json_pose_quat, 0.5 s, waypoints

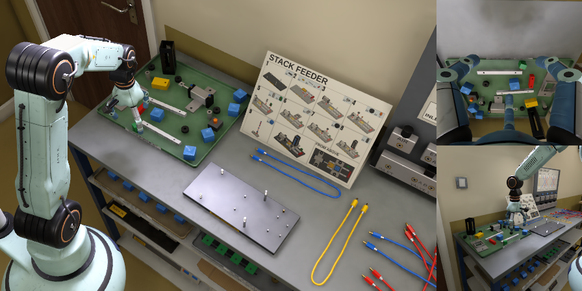R 413 130 1046, 0 0 -100, 49 87 0, 104, tips 0 -63 147, 50 29 147, -50 29 147. Base. Camera -181 -621 2104, 49 35 -80, 57 -82 -1
{"arm": {"position": [0.413, 0.130, 1.046], "rotation": [0.001, 0.254, 0.967, 0.001], "gripper": 0.104, "thumb": [0.000, -0.063, 0.147], "index": [0.050, 0.029, 0.147], "middle": [-0.050, 0.029, 0.147]}, "base": [0.000, 0.000, 0.000]}

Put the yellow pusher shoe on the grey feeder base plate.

{"arm": {"position": [0.401, 0.129, 0.952], "rotation": [0.002, 0.254, 0.967, 0.001], "gripper": 0.077, "thumb": [0.000, -0.048, 0.147], "index": [0.039, 0.023, 0.147], "middle": [-0.039, 0.023, 0.147]}}
